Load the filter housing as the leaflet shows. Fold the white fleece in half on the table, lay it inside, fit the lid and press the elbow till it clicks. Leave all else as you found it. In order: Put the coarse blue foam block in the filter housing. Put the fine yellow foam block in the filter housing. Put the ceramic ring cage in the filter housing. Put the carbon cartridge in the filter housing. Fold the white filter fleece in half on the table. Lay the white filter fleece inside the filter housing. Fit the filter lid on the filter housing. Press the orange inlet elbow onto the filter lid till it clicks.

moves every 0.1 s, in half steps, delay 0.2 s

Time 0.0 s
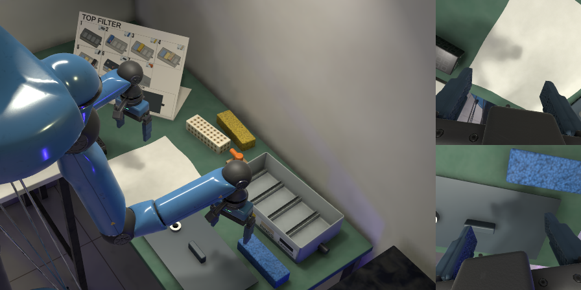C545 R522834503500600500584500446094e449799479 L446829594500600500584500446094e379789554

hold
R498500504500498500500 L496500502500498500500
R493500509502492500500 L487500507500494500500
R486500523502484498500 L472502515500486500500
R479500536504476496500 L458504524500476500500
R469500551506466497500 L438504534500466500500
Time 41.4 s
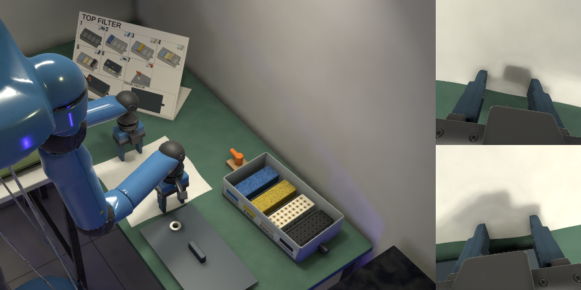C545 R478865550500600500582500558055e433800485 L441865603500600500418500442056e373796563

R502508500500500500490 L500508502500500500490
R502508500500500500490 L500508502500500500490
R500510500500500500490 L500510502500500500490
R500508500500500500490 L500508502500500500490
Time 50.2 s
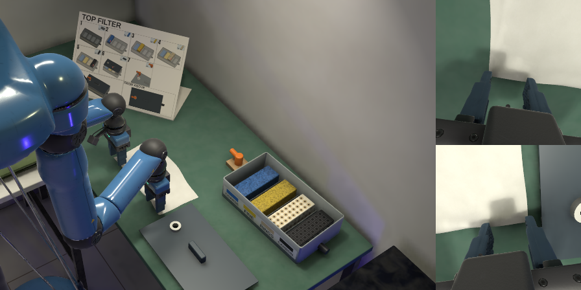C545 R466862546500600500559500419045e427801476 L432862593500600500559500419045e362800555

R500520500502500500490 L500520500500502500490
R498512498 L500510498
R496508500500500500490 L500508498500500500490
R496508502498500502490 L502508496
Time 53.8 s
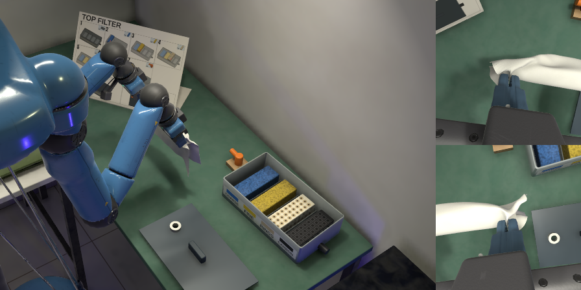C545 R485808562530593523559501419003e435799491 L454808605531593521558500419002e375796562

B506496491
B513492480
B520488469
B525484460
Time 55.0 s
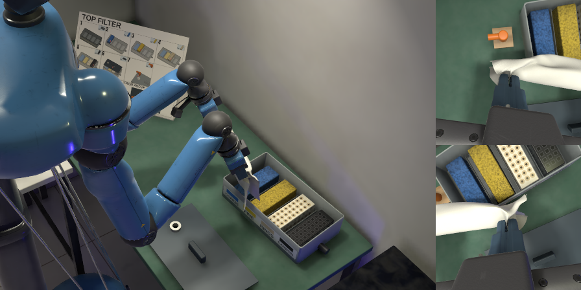C545 R533809529535593513532501405002e463799475 L516809579536593511531500405002e428796561

B506496490
hold
hold
R496496498
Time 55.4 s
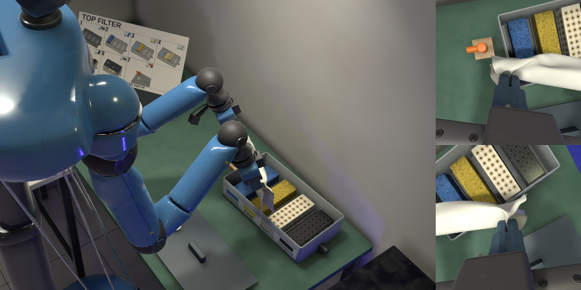C545 R538809523536593512528501404002e466799473 L523809574536593510527500404002e434796560

hold
hold
hold
hold
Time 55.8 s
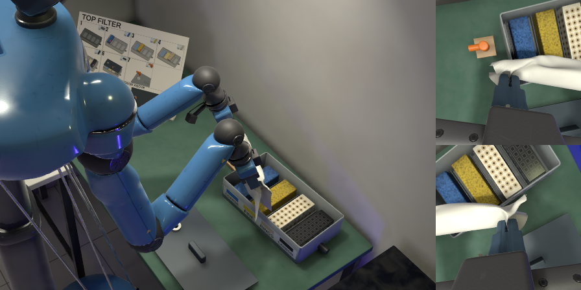C545 R537808524536593511528501404002e466799473 L522808574536593510527500404002e434796560

hold
hold
R498498500500500500500 L498498500500500500500
R500500500 L500500500
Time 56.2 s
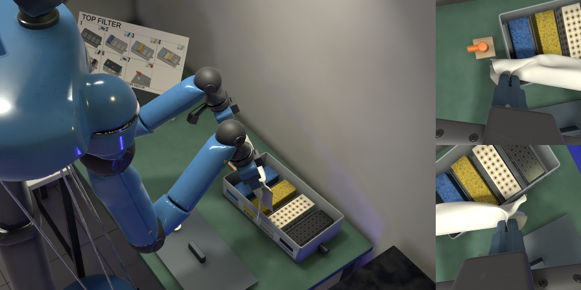C545 R537808524536593511528501404002e466799473 L523808574536593510527500404002e434796560

hold
hold
hold
hold
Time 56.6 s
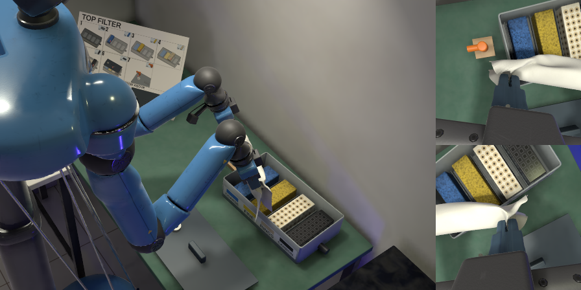C545 R537808524536593512528501404002e466799473 L523809574536593509527499404002e434796560

hold
hold
hold
hold
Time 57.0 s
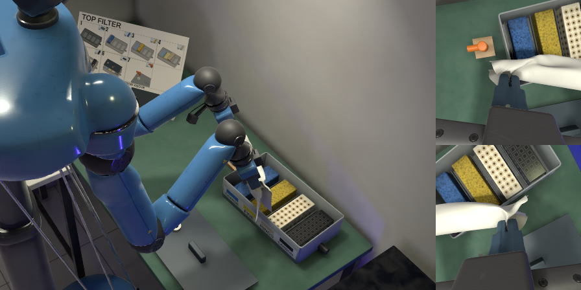C545 R537808524536593512528501404002e466799473 L523809574536593509527499404002e434796560

hold
hold
hold
hold
R508498499500498500500 L504498500500498500500
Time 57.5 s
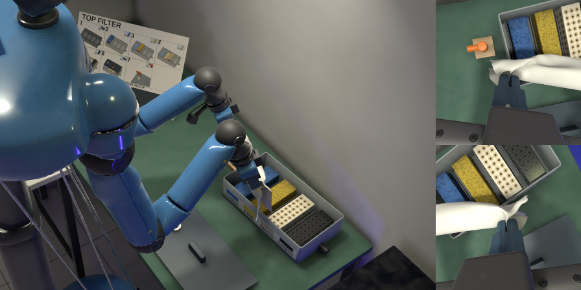C545 R537808524536593512528501404002e466799473 L523809574536593509527499404002e434796560

R520498500498496502500 L510498501500494502500
R538500504498492502500 L520498500500490504500
R556500505498488504500 L530500499500486504500
R570498507497482506500 L541498496500482504500
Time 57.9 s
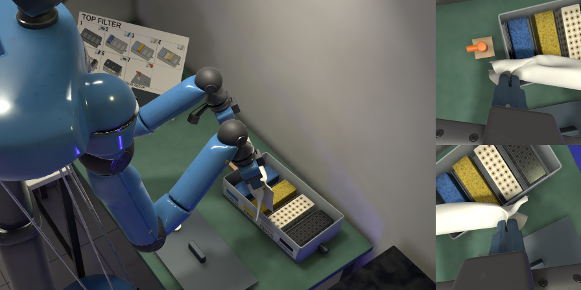C545 R540808524535593512530501405002e470798475 L524808574535593510529499404002e437795560

R579498510497480506500 L547498496499478506500
R583498510495480506500 L547498496497478508500
R585498510495478506500 L547498494497478506500
R585498510496478504500 L545498494497478506500
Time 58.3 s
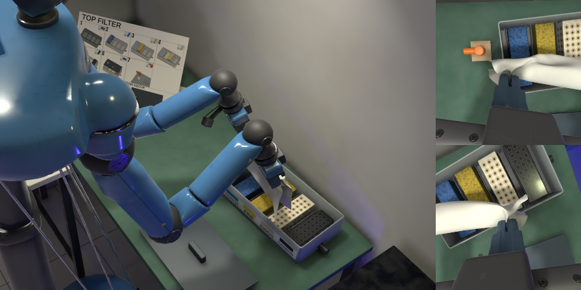C545 R556808526529595515543501410002e483792480 L533808573529595514543500410002e447790559

R584498508496480504500 L545498494495480506500
R581496510496480504500 L547498496495480506500
R579498512496482504500 L546500500498480504500
R575500517498486502500 L545504510498484502500
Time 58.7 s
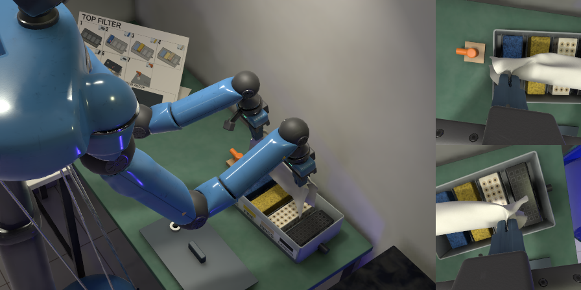C545 R574808529522596516557500418002e499783485 L544808572523596515556500417002e459782559

R566504522498490502500 L544506520498490502500
R556506527 L541508530500494502500
R547508531 L537510536
R542516528498500498500 L533518537
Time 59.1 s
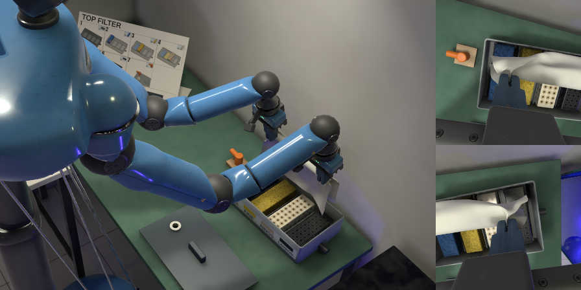C545 R589809533517597516565501424003e510772489 L555809574519597515564499423002e468774560

R536524523 L527526533500500502500
R521536512496500500500 L516538522
R506546499 L501548508498498504500
R493550487496502502500 L486554495498498504500
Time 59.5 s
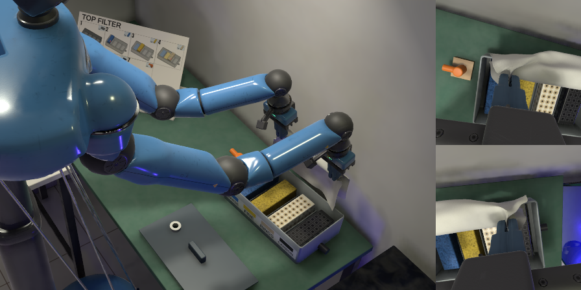C545 R596814540517597516565501424003e516763494 L562814580518597514564499423002e473768563

R482552478496502504500 L475552486498500504500
R469550469494502503500 L462552476497500506500
R462548460494500503500 L454550472495498508500
R458546458493500505500 L451550467495498508500
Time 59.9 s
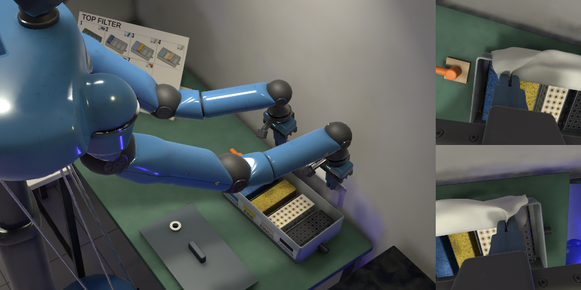C545 R594825537514598513565501424003e514767492 L559825578515598512564499423002e470772562

R458548458493502505500 L451550465495500508500
R458548458494502503500 L451550465495500508500
R458548458491500505500 L451550467495500508500
R458546458491500505500 L451548467495500508500
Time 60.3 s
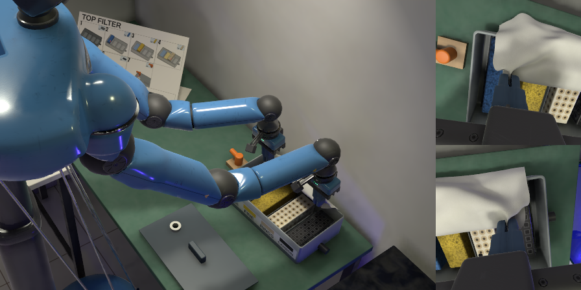C545 R584836529510599509565501424003e506777487 L550836570511599508565499424002e463779560

R460542458493502505500 L451546465495500508500
R462536460493502505500 L453540467495498508500
R461532462493500505500 L457534470495498508500
R465528465491500505500 L458530472495500508500
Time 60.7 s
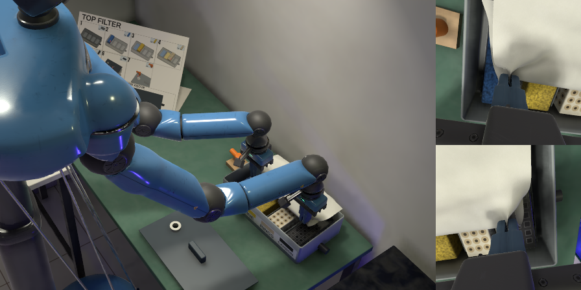C545 R575846521505600505565501424003e500783483 L540846562506600504564499423002e456784557

R469524467491500505500 L460526474495500508500
R478520476 L469522483497500506500
R487516485498502500509 L479518492500500504510
R495512489498502500500 L488512501
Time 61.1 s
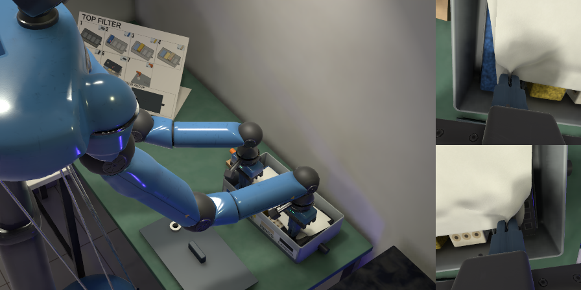C545 R567852515500600501565501424003e495787480 L533851555502600500565499424002e452787556

R501510488496500502521 L491508505502498504522
R505508488 L491504507
R507506487498502500531 L489502511500500502531
R507502489 L491500509
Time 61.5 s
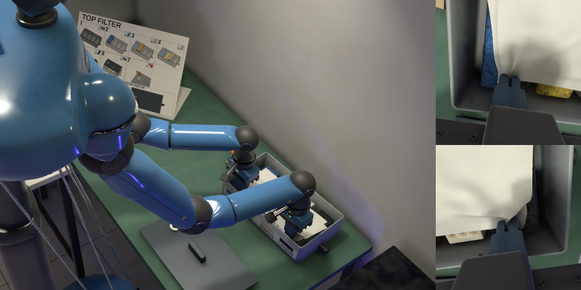C545 R567853514500600501565501424008e495787479 L531853555501600500565499424007e451787556

R505500490498500498511 L491500507500500500512
R505498494 L493498507
R504498496500500500500 L495498506
hold
